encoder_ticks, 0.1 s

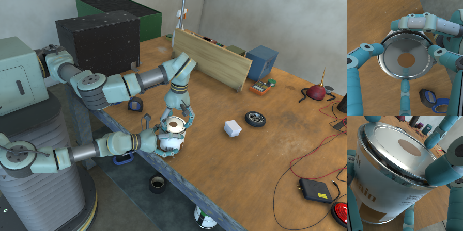R joints 71 -19 -87 54 28 -11 138, 565 399 66, 40 90 -17, 91 -41 0, 106, tips 0 -86 145, 35 33 148, -36 34 148. L joints 98 -10 78 75 38 131 156, 544 412 134, 1 1 -100, 0 -100 -1, 84, tips 0 51 146, 44 -22 146, -43 -25 146. Torso joints 296. Camera 946 -124 722, -47 61 -64, 73 68 11
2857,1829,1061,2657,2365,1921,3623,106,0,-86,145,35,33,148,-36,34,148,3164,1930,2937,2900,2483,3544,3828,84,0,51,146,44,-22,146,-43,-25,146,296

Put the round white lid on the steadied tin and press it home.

2858,1826,1057,2654,2366,1927,3621,91,0,-60,152,24,10,145,-28,15,146,3145,1932,2940,2910,2502,3534,3823,69,0,19,139,2,-1,130,-3,-2,131,295
